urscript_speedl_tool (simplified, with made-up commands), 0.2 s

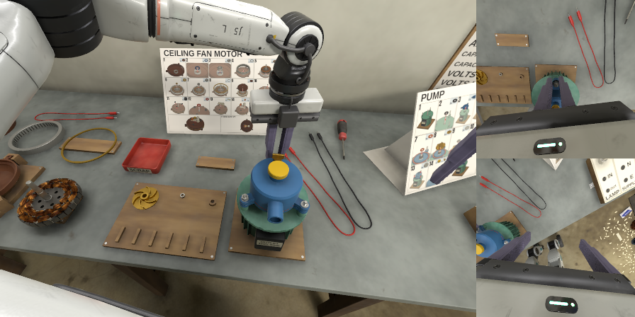R 351 252 147, 0 100 0, 70 0 -71, 128. L 89 378 351, 0 100 0, 100 0 6, 18. Base. Head 15 48. Camera 560, 0 74 67, 100 0 0

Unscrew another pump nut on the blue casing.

right: speedl(in_tool([0.000, 0.000, 0.000, 0.00, 0.00, 0.00]), a=5)
right: rq_move(0)
left: speedl(in_tool([-0.002, 0.017, 0.002, 0.00, -0.01, 2.08]), a=5)
left: rq_move(219)
set_base([0.000, 0.000, 0.00])
set_head([0.00, 0.00])
